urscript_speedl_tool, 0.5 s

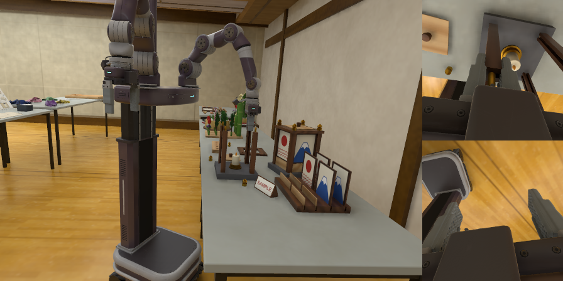R -274 94 818, 0 100 0, -45 0 -89, 94. L 212 219 1320, 1 100 0, 4 0 -100, 21. Base. Camera 443, 1 22 98, 100 -5 0

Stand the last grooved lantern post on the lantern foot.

speedl(in_tool([0.000, 0.000, 0.000, 0.00, 0.00, 0.00]), a=5) # right
rq_move(0) # right
speedl(in_tool([0.000, 0.000, 0.006, 0.00, 0.00, 0.00]), a=5) # left
rq_move(146) # left
set_base([0.000, 0.000, 0.000])
